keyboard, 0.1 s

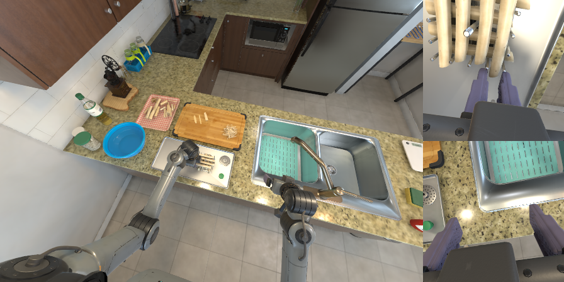R 292 653 137, 13 87 48, 97 0 -26, 94. L -102 835 278, 0 100 0, -27 0 -96, 18. Base. Head 15 63. Camera 1814, 0 89 45, 100 0 0

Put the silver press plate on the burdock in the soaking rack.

L> r21 w2 q3
